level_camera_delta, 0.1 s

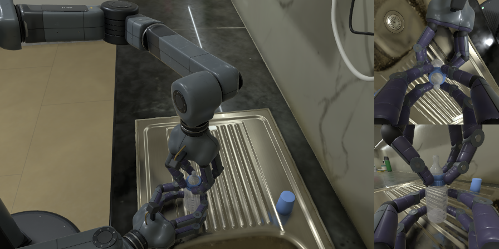R 13 747 537, 68 9 73, 73 0 -68, 42, tips 22 -30 175, 22 31 175, -22 31 175, -22 -31 175. L 17 682 540, 1 100 0, -85 0 52, 14, tips 22 18 175, 22 -16 174, -22 -15 174, -22 17 175. Camera 785, 0 68 74, 100 0 0

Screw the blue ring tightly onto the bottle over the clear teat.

R500502500500500500485t500531488i500456480m500456480r500544480 L500502499500515500486t500498499i500504499m500503499r500495499
